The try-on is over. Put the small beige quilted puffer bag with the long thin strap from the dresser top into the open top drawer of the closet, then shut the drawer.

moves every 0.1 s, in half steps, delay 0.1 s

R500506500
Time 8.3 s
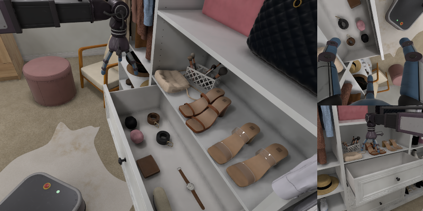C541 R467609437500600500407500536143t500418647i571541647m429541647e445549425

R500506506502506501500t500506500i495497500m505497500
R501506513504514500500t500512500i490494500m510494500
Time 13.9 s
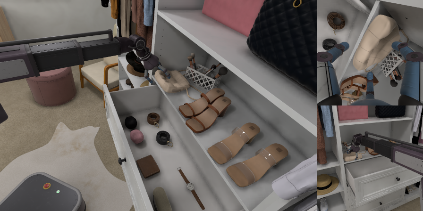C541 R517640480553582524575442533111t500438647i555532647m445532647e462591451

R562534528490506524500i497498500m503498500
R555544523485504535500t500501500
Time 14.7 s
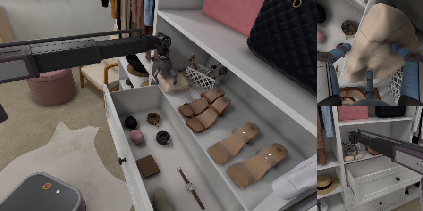C541 R527650485519598508591479537098t500443647i549528647m451528647e493591466

R502510501493500517500t500503500i496498500m504498500
Rt500503500i496498500m504498500
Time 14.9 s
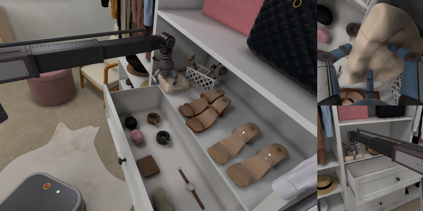C541 R527651485512599505592487537094t500445647i547527647m453527647e498591468

R500506500t500503500i496498500
Rt500503500i496498500m504498500
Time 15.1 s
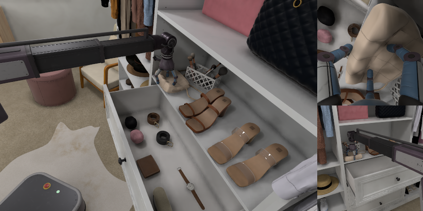C541 R527651485510599504592489537089t500446647i545526647m455526647e500591469

Rt500503500i496498500m504498500
Rt500504500i496498500m504498500
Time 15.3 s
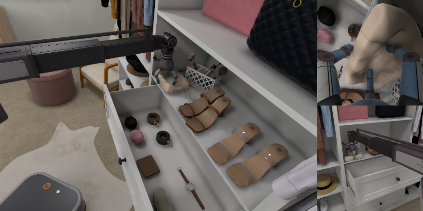C541 R527651485510599504592490537085t500448647i543525647m457525647e500591469

Rt500505500i496498500m504497500
Rt500505500i496497500m504497500
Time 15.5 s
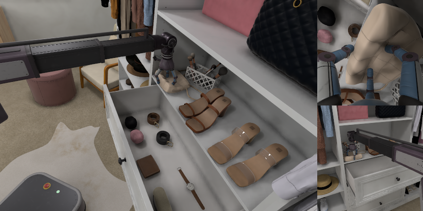C541 R527651485510599504592490537080t500450647i540524647m459524647e500591469

Rt500505500i495497500m504497500
Rt500505500i495497500m505498500
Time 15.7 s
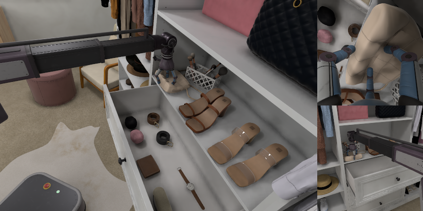C541 R527651485510599504592490537075t500453647i538522647m462522647e500591469

Rt500505500i495497500m505498500
Rt500505500i495497500m505497500
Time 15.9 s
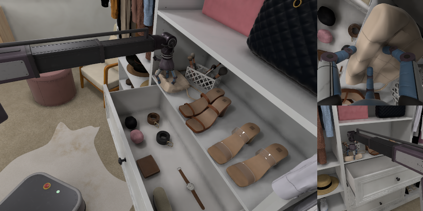C541 R527651485510599504592490537069t500456647i535520647m464521647e500591469

Rt500505500i495497500m505497500
Rt500505500i495497500m505497500
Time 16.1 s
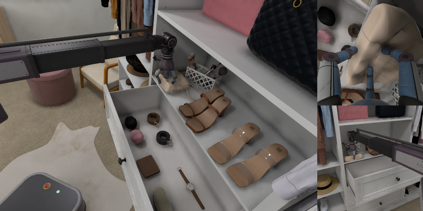C541 R527651485510599504592490537062t500459647i533519647m467519647e500591469

Rt500506500i495497500m505497500
Rt500506500i495497500m505497500
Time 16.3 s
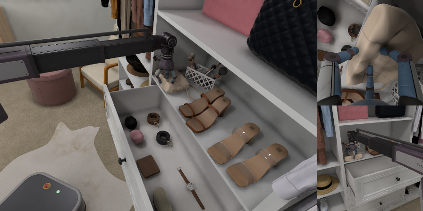C541 R527651485510599504592490537056t500462647i530517647m470517647e500591469

Rt500506500i495497500m505497500
Rt500506500i495497500m505497500
